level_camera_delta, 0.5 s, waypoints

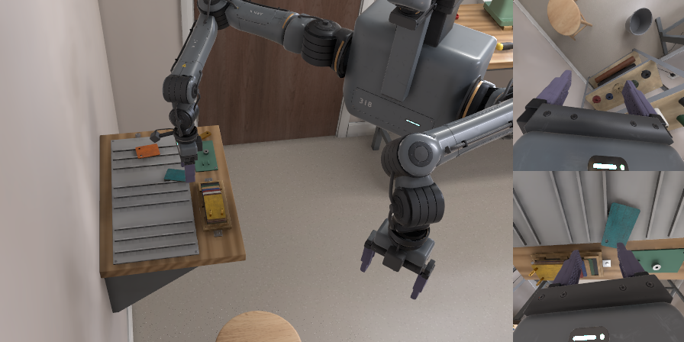R -149 1268 1250, 2 100 -9, -26 9 96, 65. L 299 919 640, 0 100 0, 83 0 -56, 94. Base. Camera 1331, 3 71 70, 100 -5 0

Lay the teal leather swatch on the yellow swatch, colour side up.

R472510537498546495500 L500500500 B500500500
